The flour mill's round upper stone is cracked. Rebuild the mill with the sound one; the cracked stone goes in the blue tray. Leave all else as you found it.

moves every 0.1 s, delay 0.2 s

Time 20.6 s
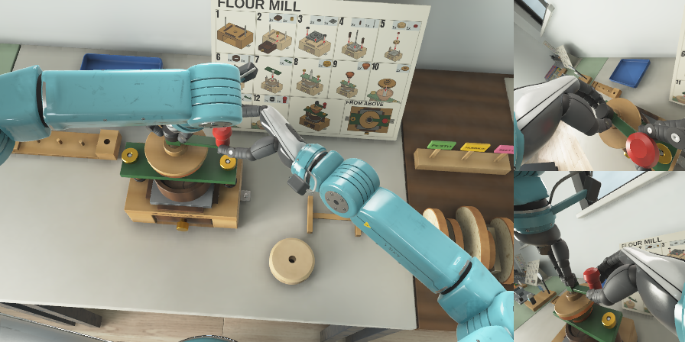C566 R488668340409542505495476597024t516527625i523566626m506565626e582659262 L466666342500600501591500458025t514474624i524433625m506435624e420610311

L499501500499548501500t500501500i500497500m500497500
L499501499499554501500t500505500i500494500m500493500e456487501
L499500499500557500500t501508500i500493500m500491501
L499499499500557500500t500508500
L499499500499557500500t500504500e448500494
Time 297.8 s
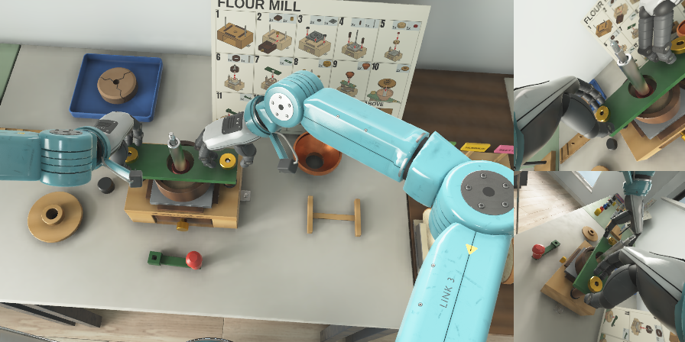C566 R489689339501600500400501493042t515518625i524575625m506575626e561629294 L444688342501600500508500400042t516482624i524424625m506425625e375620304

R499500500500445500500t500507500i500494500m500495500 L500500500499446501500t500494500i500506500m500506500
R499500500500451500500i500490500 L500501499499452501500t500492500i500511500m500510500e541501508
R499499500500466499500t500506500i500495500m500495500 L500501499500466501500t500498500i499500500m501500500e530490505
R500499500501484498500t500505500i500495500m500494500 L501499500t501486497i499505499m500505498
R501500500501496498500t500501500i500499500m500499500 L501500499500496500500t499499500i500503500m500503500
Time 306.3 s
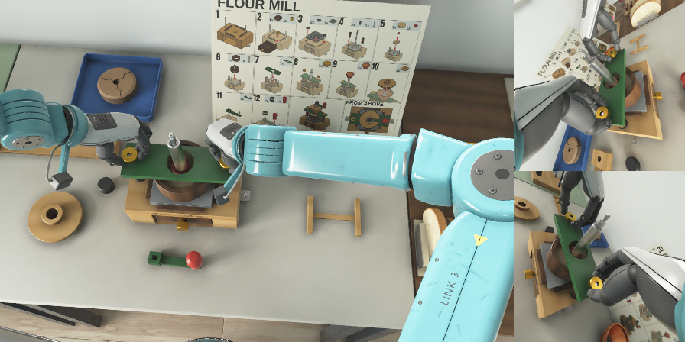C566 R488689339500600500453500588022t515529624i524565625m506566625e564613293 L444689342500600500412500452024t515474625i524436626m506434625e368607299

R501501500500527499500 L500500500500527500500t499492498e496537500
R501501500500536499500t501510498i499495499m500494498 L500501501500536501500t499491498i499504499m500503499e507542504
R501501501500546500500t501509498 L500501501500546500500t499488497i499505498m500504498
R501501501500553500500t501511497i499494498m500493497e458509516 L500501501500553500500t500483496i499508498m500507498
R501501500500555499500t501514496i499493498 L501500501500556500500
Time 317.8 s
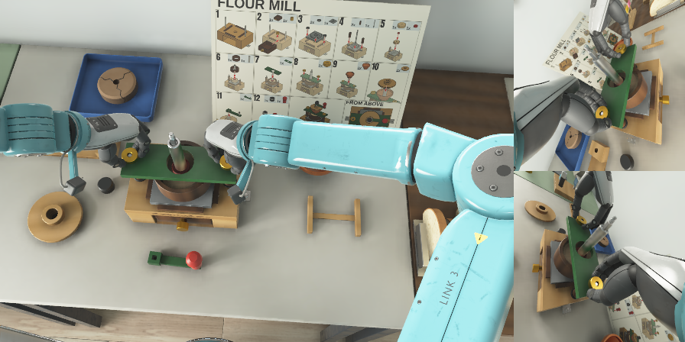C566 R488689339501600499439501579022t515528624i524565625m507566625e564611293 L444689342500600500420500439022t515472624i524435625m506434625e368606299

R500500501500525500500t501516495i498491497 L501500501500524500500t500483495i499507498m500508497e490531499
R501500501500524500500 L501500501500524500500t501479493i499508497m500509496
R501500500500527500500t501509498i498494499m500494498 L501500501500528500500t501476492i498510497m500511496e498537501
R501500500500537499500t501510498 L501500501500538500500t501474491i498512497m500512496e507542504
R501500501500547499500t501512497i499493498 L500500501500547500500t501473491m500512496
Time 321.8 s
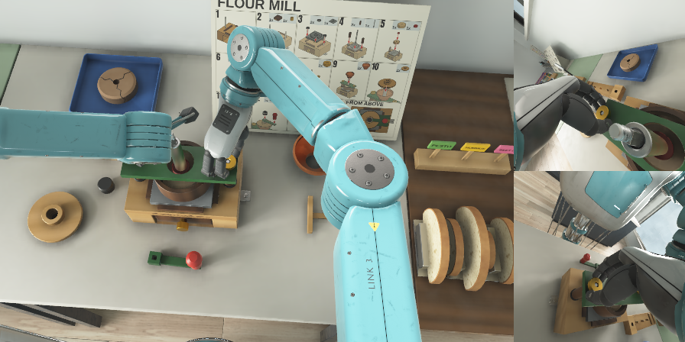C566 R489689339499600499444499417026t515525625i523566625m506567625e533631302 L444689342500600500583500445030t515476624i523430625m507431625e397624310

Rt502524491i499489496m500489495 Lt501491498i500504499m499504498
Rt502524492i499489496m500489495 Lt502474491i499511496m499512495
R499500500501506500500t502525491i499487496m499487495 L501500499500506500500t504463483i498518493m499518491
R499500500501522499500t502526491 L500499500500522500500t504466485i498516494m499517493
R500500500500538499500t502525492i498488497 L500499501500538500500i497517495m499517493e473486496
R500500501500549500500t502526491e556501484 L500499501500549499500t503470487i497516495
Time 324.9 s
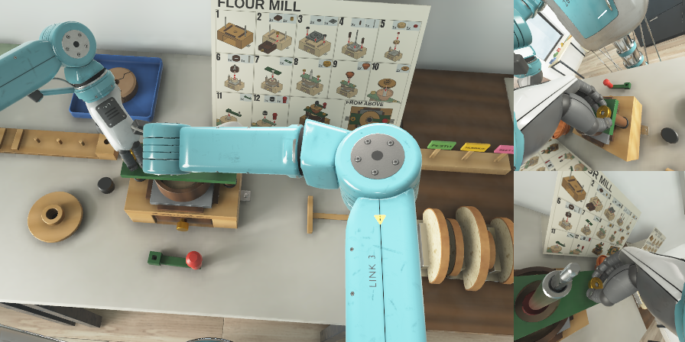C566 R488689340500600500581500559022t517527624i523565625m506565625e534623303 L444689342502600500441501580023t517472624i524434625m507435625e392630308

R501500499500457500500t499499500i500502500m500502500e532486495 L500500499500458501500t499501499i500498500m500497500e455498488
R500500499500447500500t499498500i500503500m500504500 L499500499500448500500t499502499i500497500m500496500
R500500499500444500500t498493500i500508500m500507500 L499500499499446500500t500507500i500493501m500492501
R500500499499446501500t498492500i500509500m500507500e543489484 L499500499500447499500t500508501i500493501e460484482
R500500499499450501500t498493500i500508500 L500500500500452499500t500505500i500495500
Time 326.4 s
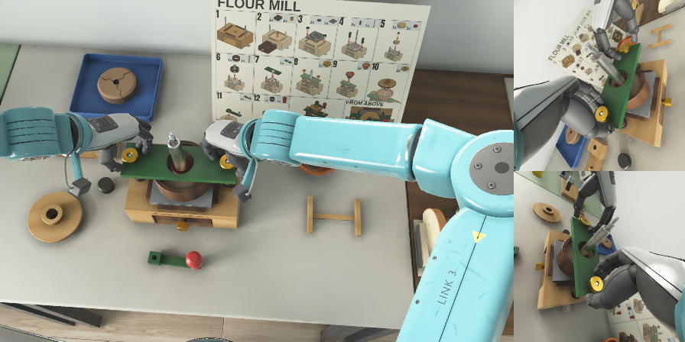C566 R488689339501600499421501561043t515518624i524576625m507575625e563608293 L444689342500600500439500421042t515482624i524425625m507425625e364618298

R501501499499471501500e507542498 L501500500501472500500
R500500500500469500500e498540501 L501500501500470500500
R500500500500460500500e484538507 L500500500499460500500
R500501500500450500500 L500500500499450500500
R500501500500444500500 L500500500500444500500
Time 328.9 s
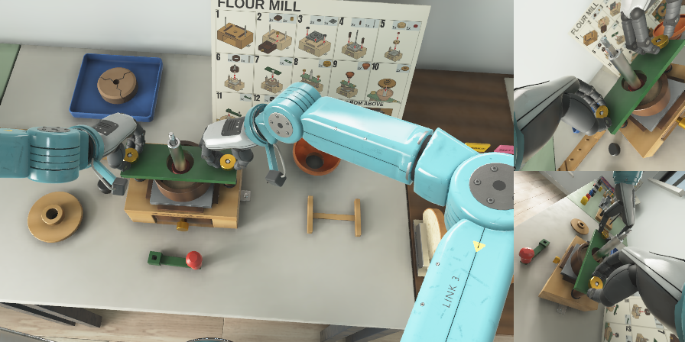C566 R488689339501600500408501540022t515528624i524565625m507566624e565613293 L443689342500600500459500409022t516471624i524434625m506434624e367614299

R501501501500529500500t503517494i499495498m499492497 L501500500499529500500t503469487i499515495m500515494
R501501501500529500500t504520493i499493497m499490496 L501500500499528500500t503471489i499514496
R501501501500528500500t505522492i498491497m499489496 L501500501500527500500t502473490i498513496m500513495
R501501502500527500500t505527490i498488497m500486495 L502500501501526500500t502476492i498511497m499511496e499506500
R501501502500526500500t506531487i498486496m500484494 L502500500500525500500t501480494i498508498m499509497e492526499
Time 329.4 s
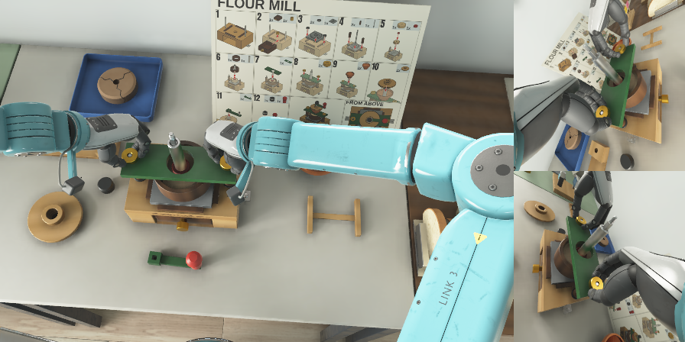C566 R488689339500600499440501580021t514529623i524565624m506567624e564611293 L443689342500600500420500440021t516471624i524435625m507434625e368607299

R501501502500526500500m499484493 L501500500500525500500t499482495i499507499m500507498e492534499
R502501502500528499500t507528489i498489496m499486494 L501501500500527500500t498485496i499505499m501505499e498536501
R502501501500536499500t508524491i497492497m499488495 L501501500500536500500t497487497m501503499e507542504
R502501502500546499500t509519494i497494498m500491497 L501501500499546500500t496490497i500503499m500502499
R503501502500554499500t509517495i498495499 L501501499499554500500t495491497m500501499
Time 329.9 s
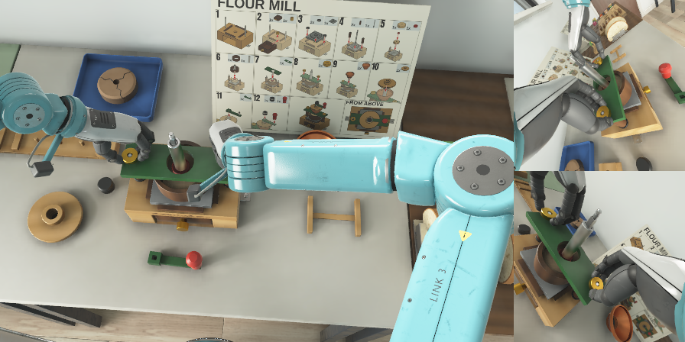C566 R488689339500600500483500599020t512530623i525564624m506567624e557615297 L443689342500600501402500483023t519472624i523434625m506435625e366623299

R503501501500557499500t510517495e457513514 L501501498500557500500
R503501500500553499500m499491497 L501501498500553501500t495487497i500506499m500503499
R501501500500547499500t507516495i498494498m499494498 L502500500500547501500t496480494i499509498m500508498
R500500501500531500500 L502500500499531501500t496472489i498512496m500512495
Rt510516495 L501500498499514501500t497475491i498511496m500510496
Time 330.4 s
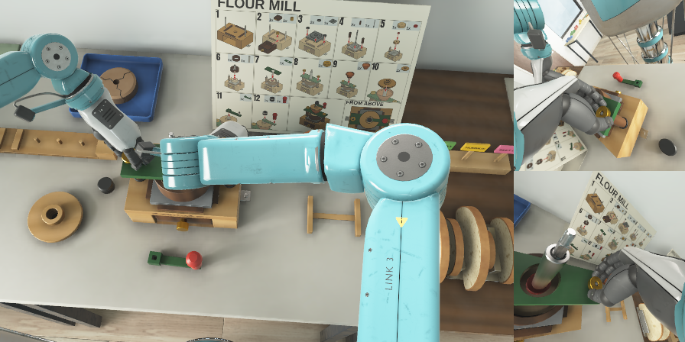C566 R489689339501600500568500573021t513529624i524566625m506564624e537622302 L443689342501600501426500568022t518472624i524434625m506435625e388630308

R500500501500503500500t511520494i498491498m500494498 L501500498t494479493i499510497m500507497
Rt512523492i498490497m500493497 Lt494481494i500508498m500505498
Rt508527490i498488496m500491496 Lt493484494i500507498m500504498
Rt504516495i499493498m500494498 Lt496490497i499504499m500503499
Rt500502500i500499500m500499500 Lt499498500i499501500m500501500
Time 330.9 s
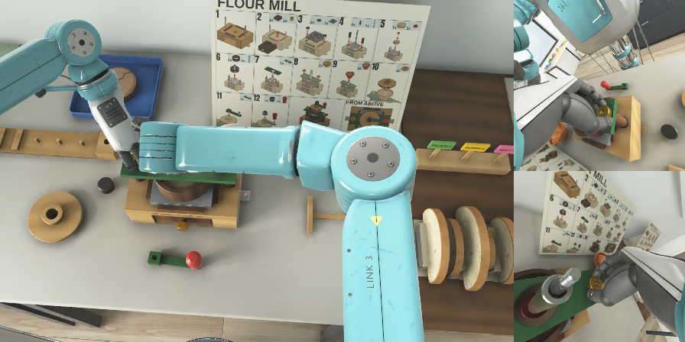C566 R488689339501600500581500559021t516529624i524565625m506564624e535623303 L444689342501600501441500580022t519472624i524434625m506436624e391630308

Rt500499500i500501500m500501500 Lt500501500i499499500m500499500
Rt500498500i500502500m500502500 Lt500501500i500499500m500498500
Rt501499500i500503500m500502500 Lt499501500i500498500m500497500
Rt501498500i500503500m500503500 Lt499501500i500497500m500497500
Rt501493500i500507500m500508500 Lt498507500i500492500m500493500
Rt500489500i500508500m500510501 Lt496511499i500491500m500490500
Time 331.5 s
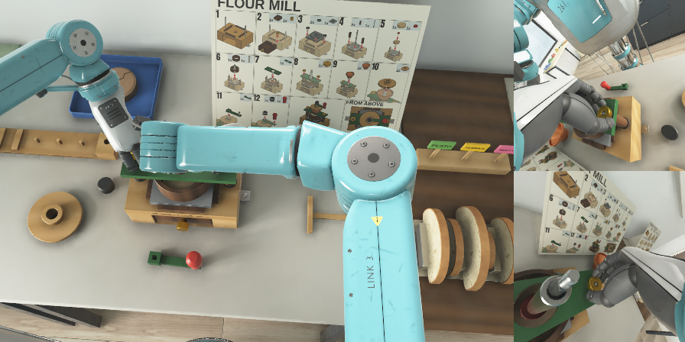C566 R488689339500600500581500559028t515525624i524569625m506567624e535623303 L444689342500600500441500581028t520475625i523432625m506433625e392630308

R500500500t500492500 Lt495509500
Rt500496500 L499500500t497504500m501495501
Li501499500
Ri500501500 Lt500499500
hold
hold
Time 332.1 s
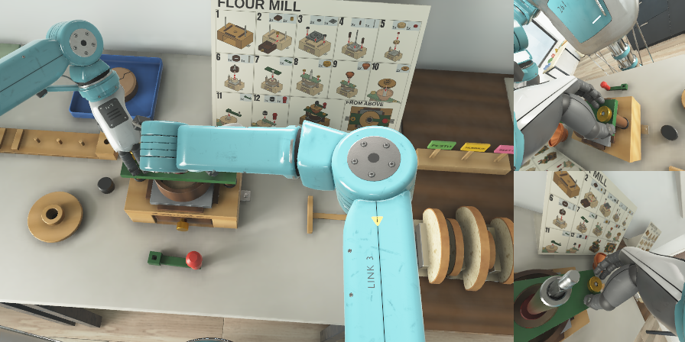C566 R488689339500600500581500559046t515516624i524577625m506577625e535623303 L444689342500600500441500581046t515484624i524423625m507423626e392630308

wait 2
R500498500
R500491500e501492500
R503486500501498500500t500504500i500496500m501496500e504488500 L500497500
R509484499503494499500t500505500m501495500 L500490500
R518490499506488498500i500496500m500495500 L498483499500497500500t500504500i500495500m500496500e492489500
R528503499510481497500t500504500i500496500m500496500 L492479497500490500500t500507500i500493500m500493500e477486496
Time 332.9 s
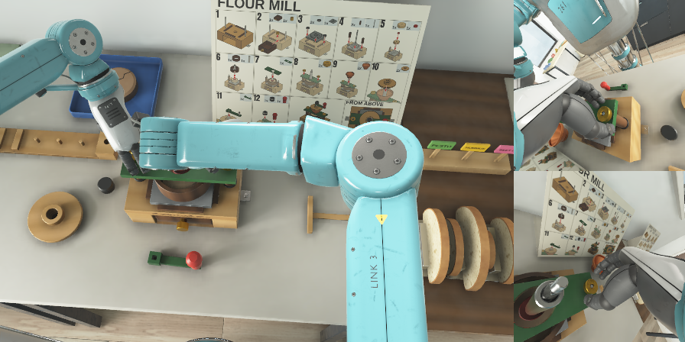C566 R490685339501600502578498562041t515518624i524574625m507574625e537619303 L444688342500600500441500581046t515484624i524423625m507423626e391629309

R536516499512476496500t500503500i500496500m500497500 L484481495500482500500
R540522498514473495500t500503500 L477489492500473500500
R541523498514471495500i499500500m500498500 L473499491500467499500t500501500
R541523497514471496500t501514497i499494499m499493498 L472506490499465499500e446499472
R541523497514471497500t500501500i500499500m499500500e559519459 L473510491499465499500e452498470
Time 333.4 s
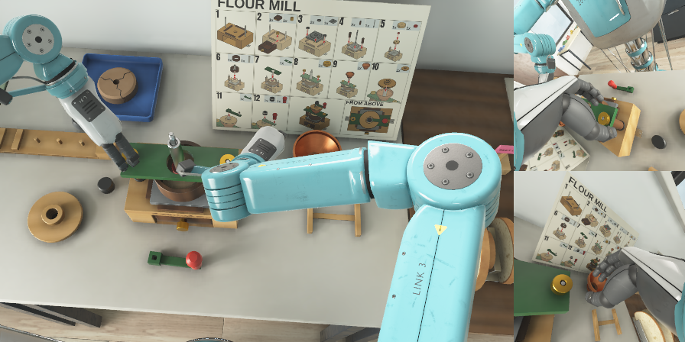C566 R508691340502597525545477586032t516523624i524570625m507569625e561619295 L435681339500600501416499554059t515491624i524416625m507416626e371625302

R542523498515471496500t500509498i500495499m500496498e560530447 L475514492499465500500
R543523499515472496500t499494502i500502501m501504501e555532438 L477518492500465500500
R542522499515473496500t499496501i500502501e544528437 L478520493500465500500
R539520499514475496500e530524445 L478522493500465499500
R533517500511479497500 L478522493500465499500
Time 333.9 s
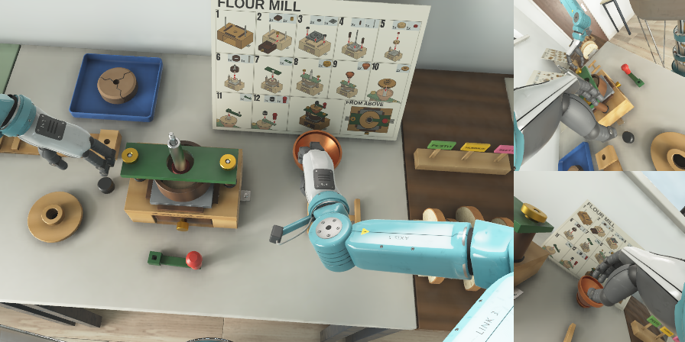C566 R529703340490588547496453588026t515527624i524568625m507568625e589631269 L422689334499600500400499493059t515491624i524416625m507416626e350625285

R527514500508483497500 L478522493500465500500
R519510501506488498500 L479522493500465500500
R512507500504493499500 L479522493500464500500
L479522493500464499500
R501500501 L479522493500465499500
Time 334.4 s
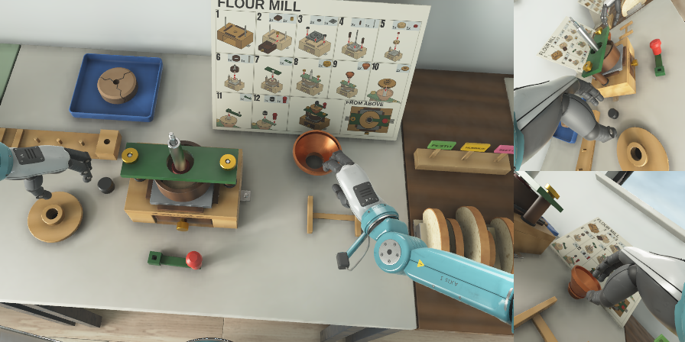C566 R541709340479582554471442576029t515525624i524569626m507569625e595636257 L411700330499600500424500435059t515491624i524416625m507416626e341626272

L478522494500465500500
L479521495500466500500
L482518495501469500500
L485514496501475500500
L490510497500482500500
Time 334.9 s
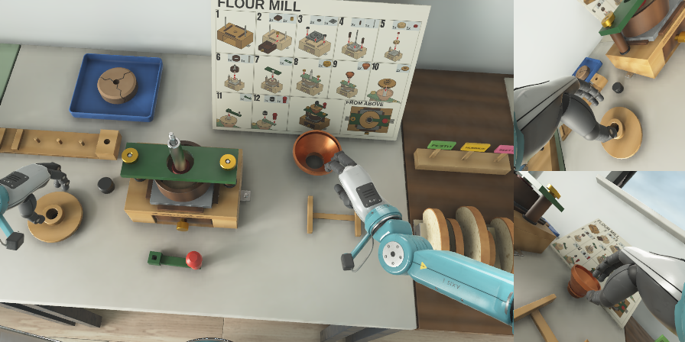C566 R541709340479581555471442576029t515525624i524569626m507569625e595637256 L400711327500600500475500403059t515491624i524416625m507416626e339633265

L494507499500489500500
hold
hold
L500500499
hold
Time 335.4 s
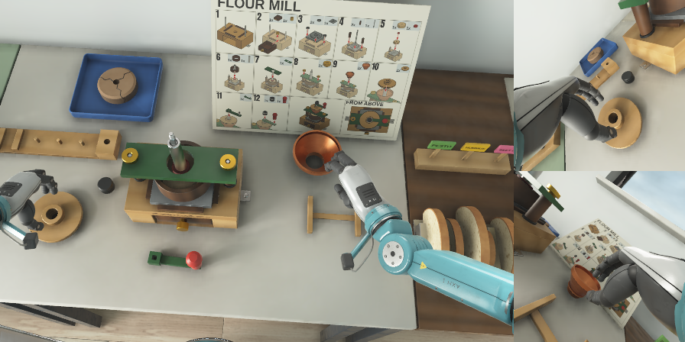C566 R541709340479581555471442576029t515525624i524569626m507569625e595637256 L397715326501600500493500400059t515491624i524416625m507416626e339635265

hold
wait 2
R499505504
R497511509
R495517513500499500500
R495520515t500503500i500497500m500497500
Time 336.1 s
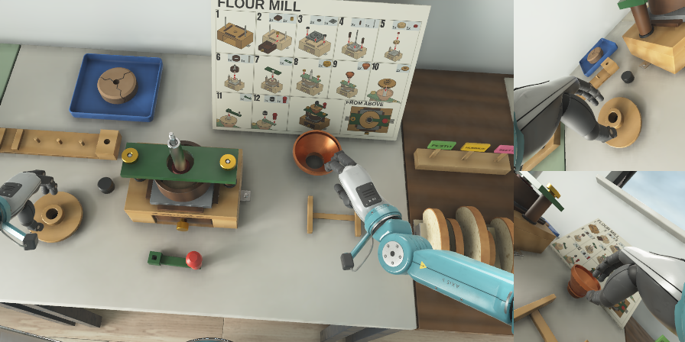C566 R541711342479581555471442576029t515525624i524569626m507569625e593638258 L397715325501600500493500400059t515491624i524416625m507416626e339635265

R496518513t500505500i500494500m500495500
R497513510
R499507505t500504500i500494500m500495500
Rt500504500i500494500m500495500
R500500500i500494500m500495500
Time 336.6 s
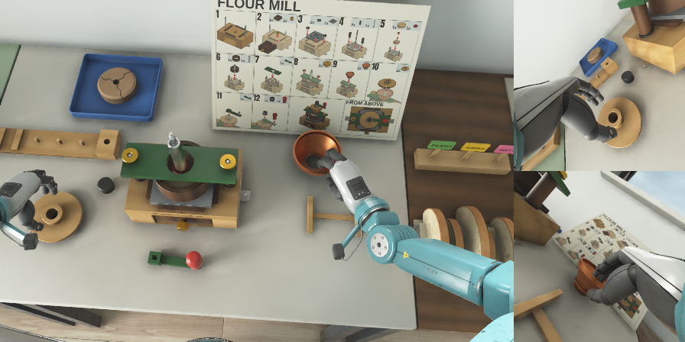C566 R539719348479581554470442575020t515529624i524564626m507565625e588644264 L397715326500600500493500400059t515491624i524416625m507416626e339635265

Rt500504500i500494500m500495500
Rt500504500i500494500m500495500
Rt500504500i500494500m500495500
Rt500504500i500495499m500495500
Rt500504500i500498499m500495500
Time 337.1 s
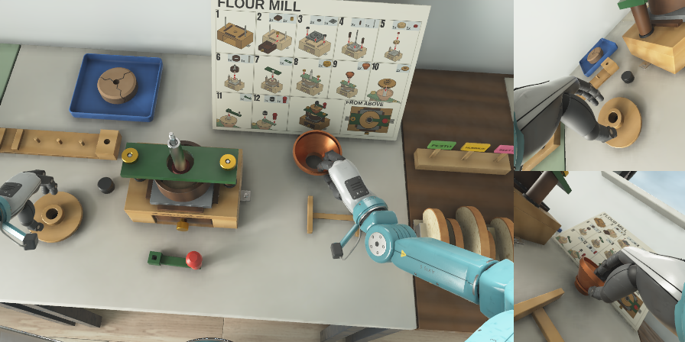C566 R539719348479581554470442575007t515534624i524555626m507557625e588644264 L397715326501600500493500400059t515491624i524416625m507416626e339635265

Rt500502500m500495500
Rt501513495i498492497m499494496
Rt503526488i496484494m498488492
R500498500t505536480i494480491m498484489
R500494500t505534481i494481491
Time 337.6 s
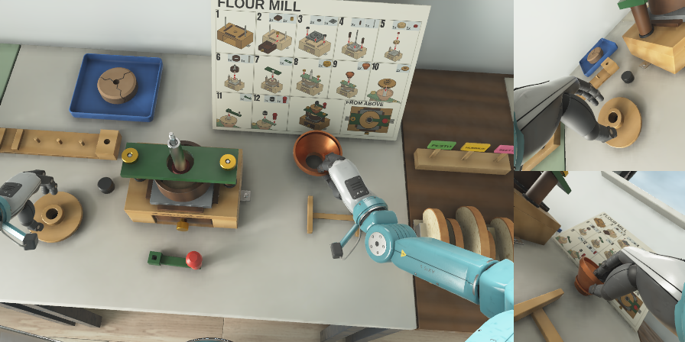C566 R539719348479581554470442575000t515538624i524552625m507553625e588644264 L397715326501600500493500400059t515491624i524416625m507416626e339635265

R501488500t505535481m499484490e504491499
R500481500
R500479500
R500481500
R500487500
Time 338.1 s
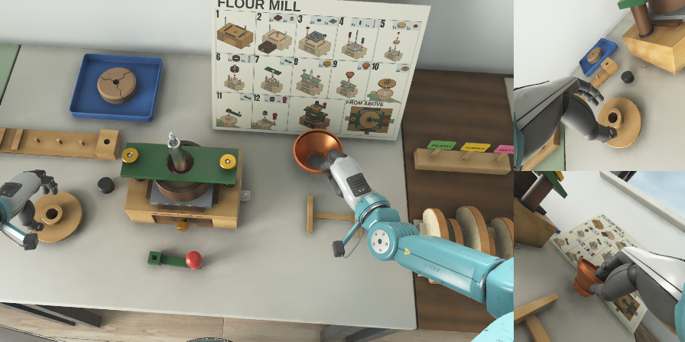C566 R539714348479581554470442576000t514538624i524551625m506552625e591640263 L397715326501600500493500400059t515491624i524416625m507416626e339635265

hold
hold
hold
hold
R497494499501498501500
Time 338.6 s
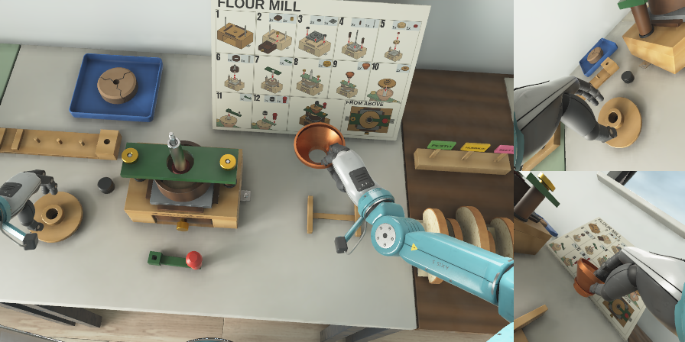C566 R539709348479581554470442576000t514538624i524551625m506552625e592638262 L397715326501600500493500400059t515491624i524416625m507416626e339635265

R493488499501496501500
R488479498501494501500
R483471496500492500500
R479464496500490501500e506482496
R476460495500489501500e505481497
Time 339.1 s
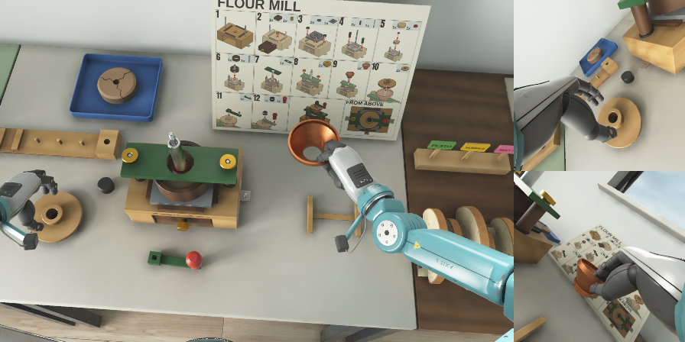C566 R534701347474581553465441573000t514538624i524551625m506552625e593635260 L397715326501600500493500400059t515491624i524416625m507416626e339635265

R475458495500488501500e504482497
R474456496500488502500
R474457496500488502500
R473457496501488501500
R473457496501488501500
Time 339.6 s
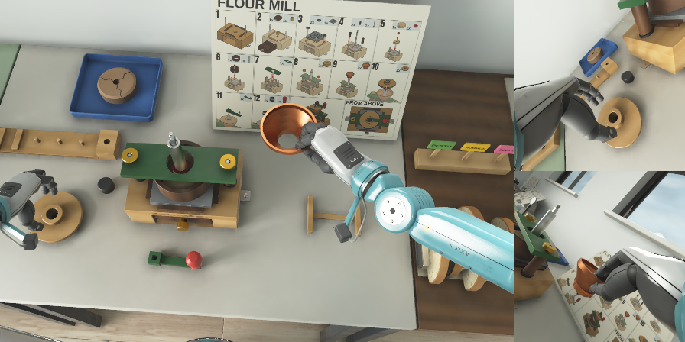C566 R521680344462580546452440564000t514538624i524551625m506552625e595626259 L397715326501600500493500400059t515491624i524416625m507416626e339635265

R473457496500488502500
R473457496500488502500
R472457497500487502500
R471459497500487501500
R469463496500487501500e490498518
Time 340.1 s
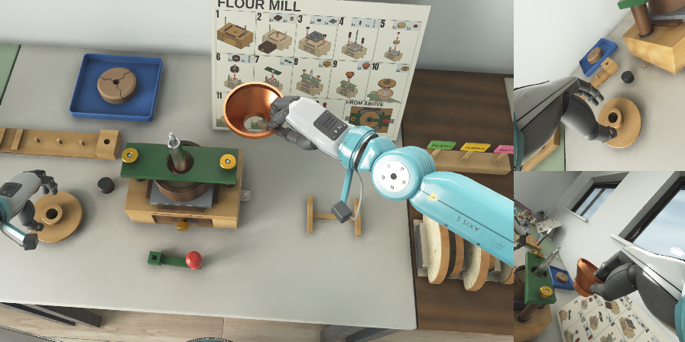C566 R506658341451579537440439552000t514538624i524551625m506552625e594620262 L397715326500600500493500400059t515491624i524416625m507416626e339635265

R463474496501487502500e487505522
R457490495500487502500
R455504495500487502500
R458516495500489502500i494481490
R470527496500492501500
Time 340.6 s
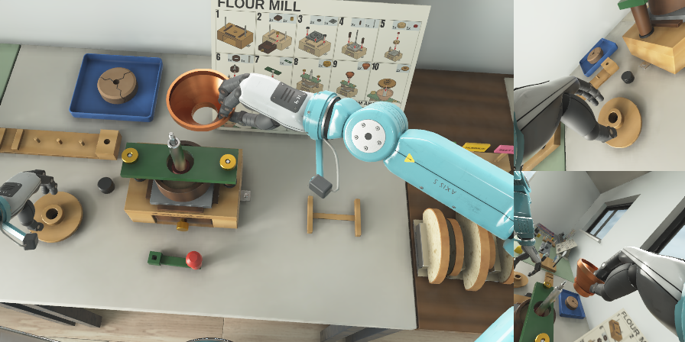C566 R486648338442578524431438536000t514538624i524551625m506552625e586622274 L397715326500600500493500400059t515491624i524416625m507416626e339635265

R483533497501496501500
R494537499
R499539500
R500538500500500500500
R499535500
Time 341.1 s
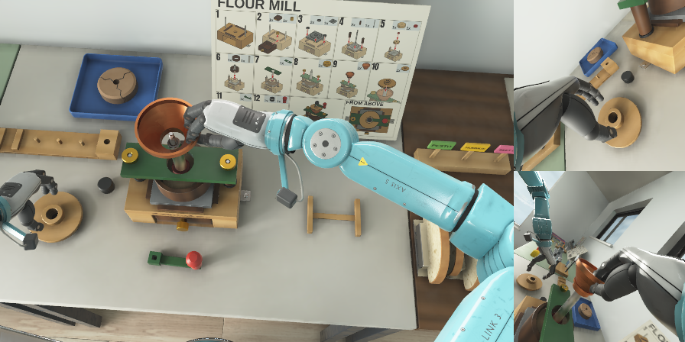C566 R477665337440577520429437531000t514538624i525550625m506553625e580636279 L397715326500600500493500400059t515491624i524416625m507416626e339635265

R500528500
R501519500
R500509500
hold
R500500500
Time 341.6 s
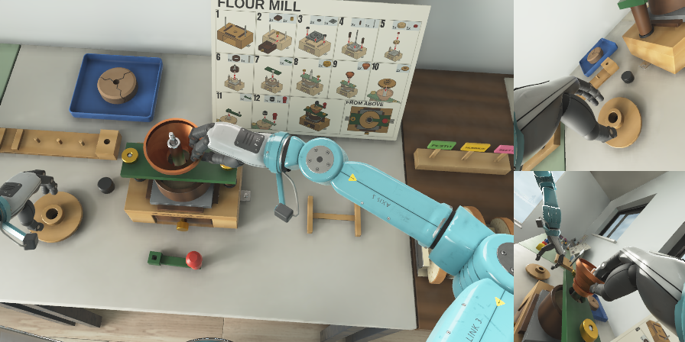C566 R477678337440577519429437531000t514538624i525550625m506553625e578646277 L397715326501600500493500400059t515491624i524416625m507416626e339635265

hold
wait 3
R500505503498499501500
R501510505497498502500
R501512504
R500510501t507535481
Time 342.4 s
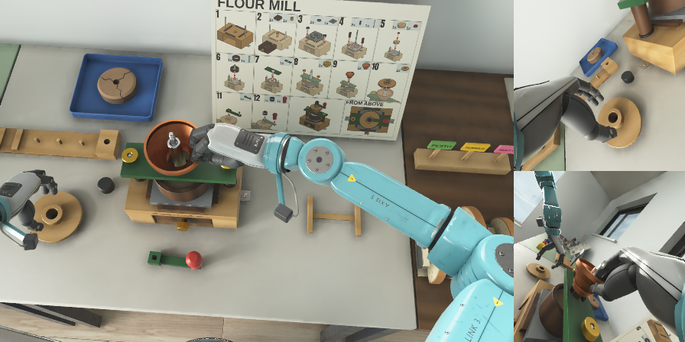C566 R477679338439578517429437531000t514538624i525550625m506553625e576649277 L397715326501600500493500400059t515491624i524416625m507416626e339635265

L500500500
R500501500500500500500
hold
R500500500
hold
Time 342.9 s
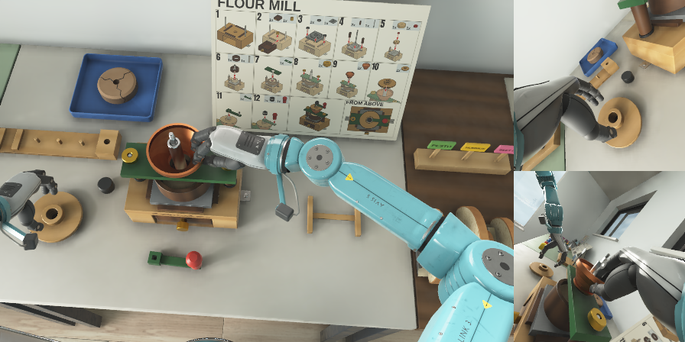C566 R477683338439577516429437531000t514538624i525550625m506553625e575651276 L397715326501600500493500400059t515491624i524416625m507416626e339635265

R500501500
R500504500
R500504500
hold
hold
R500501500t504519493i496490496m500491496 L500505500500499501500
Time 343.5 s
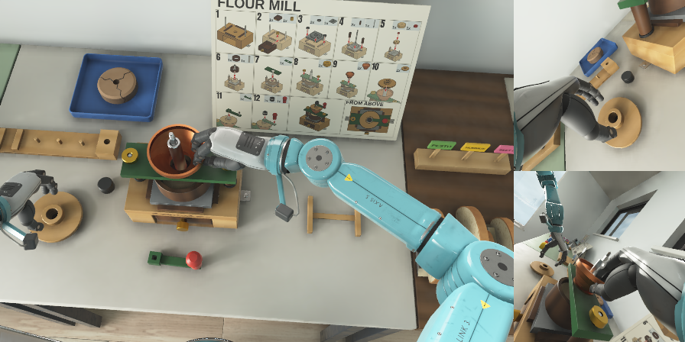C566 R477684338439577516429437531000t514538624i525550625m506553625e575652276 L397715326501600500493500400059t515491624i524416625m507416626e339635265

Rt500499500i500499500m500499500 L500511500
Ri500501500m500501500 L500516500
Rt500499500i500501500m499502500 L500519500t500497500i500503500m500503500
Rt500499499i500502499m499502499 L500517500t500495500i500505500m500505500
Rt500498499i500502499m499502499 L500513500t500495500m500505500
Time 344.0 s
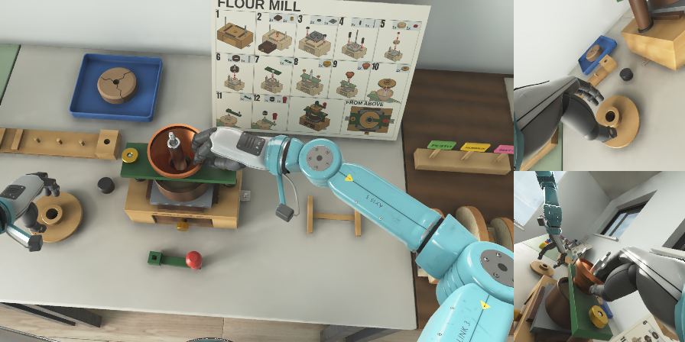C566 R477684338438577516429437531002t514536624i525551626m506554625e575652276 L397720326500600500494500400059t515491624i524416625m507416626e341638267

Rt500492500i502513500m500509500 L500507500t500495500i500505500m500505500
R501499499t501487501i500519500m500516500 Lt500496500i500505500m500505500
R503494498t501491501i500515500m501513500 Lt500496500i500505500m500505500
R507489496t501500500i498502500m501502500 Lt500496500i500505500m500505500
R513483492499501501500t500498500i499502500m501502500 Lt500496500i500505500m500505500
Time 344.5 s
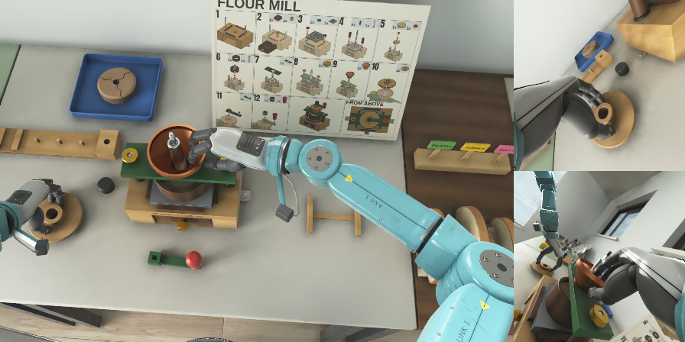C566 R477684338438577516429437531024t515527624i525566625m506566625e575651276 L397724326500600500494500400046t515485624i524424625m507423625e341639267

R516479486496502502500t500492500i499507500m500507500 Lt500495500i500505500m500505500
R513485476491506505500t500486500i500514500m500514500 Lt500495500i499500500m500505500
R507498467486509509500 Lt500495500m500505500
R503517465482512513500t500493500 Lt500496499i499503499m500502499
R501532469480514514500 Lt500488498i500508499m500505498
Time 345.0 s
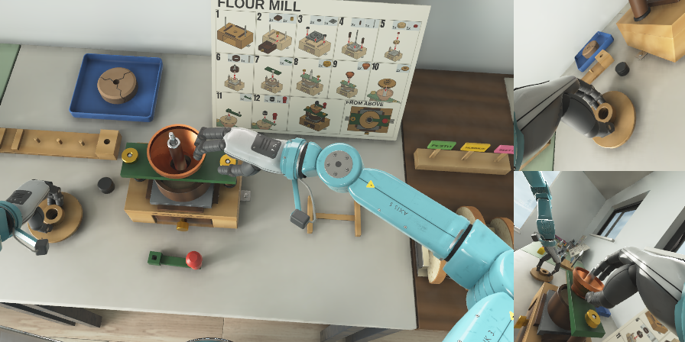C566 R484676330436575513434437541045t515517624i524577625m507578625e585646268 L397724326500600500494500400038t515481625i524428626m507430626e341639267

R501542472480515514500 L500501500t501481496i499511498m499509497
R501545474480515514500 Lt501479495i499511498m499510496
R500546474480515514500 Lt502478494i499512497m499511496
R500546475480515514500
R501545475480514513500 Lm500510497
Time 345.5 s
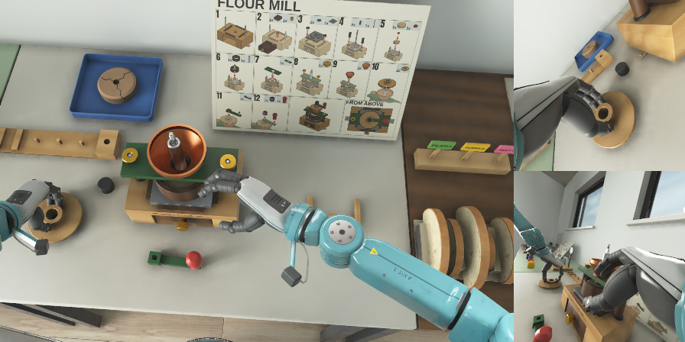C566 R484694314421561507464446576054t515512624i524581625m507582625e584665246 L397724326500600500494500400034t515479624i524429625m506431625e341639267

R501542476481513512500 Lt502479495
R500536480484511510500
R499529484488509508500
R500520488491507506500
R500514492494504504500
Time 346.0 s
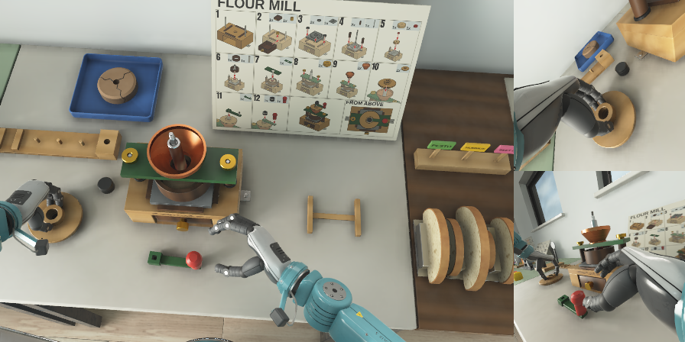C566 R484714303412546508493470595054t515512624i524581625m507582625e573679224 L397724326500600500494500400034t515479624i524429625m506432625e341639267

R500507496497502502500
hold
R500500500
hold
hold
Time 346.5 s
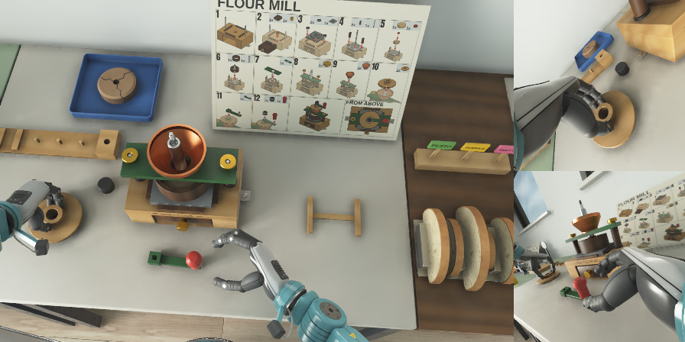C566 R484719300410542510500477597054t515512624i524581625m507582625e570681220 L397724326500600500494500400034t515479624i524430625m506432625e341639267

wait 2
L500496500
L500491500
L500484500
L500480500
L500480501e496488499
L501484500
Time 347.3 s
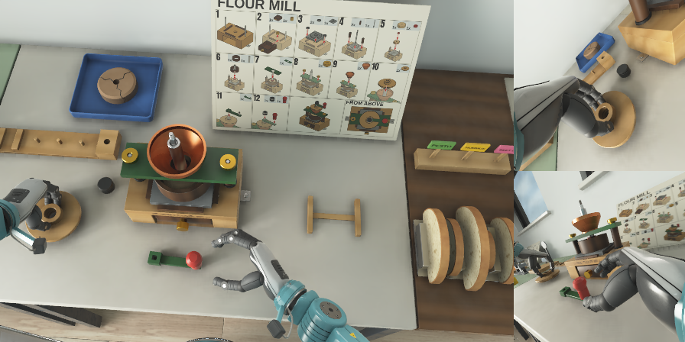C566 R484719300410542510500477597054t515512624i524581625m507582625e570681220 L397720326500600500494500400034t515479624i524430625m506432625e340637266

L500491500
hold
Li498512497
hold
hold
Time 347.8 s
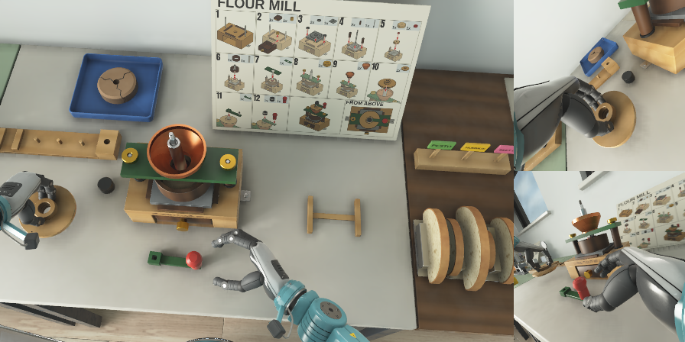C566 R484719300410542510500477597054t515512624i524581625m507582625e570681220 L397714326500600500494500400034t515479624i524430625m506432625e339634266

L505494501
L510486502
L518475504500502500500
L524467505500503500500
L529461506500504500500
L532457507501504500500
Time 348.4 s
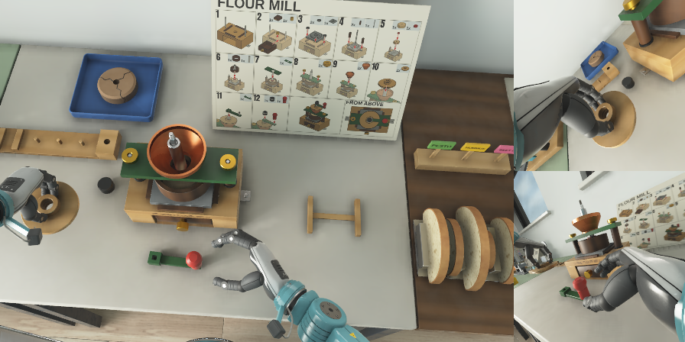C566 R484719300410542510500477597054t515512624i524581625m507582625e570681220 L402707327500600500492500400034t515479624i524430625m506432625e340633269

L533455507501504500500
L533455507500504500500e515485526
L533455507500504500500
L533455507500504500500
L533455507500504500500
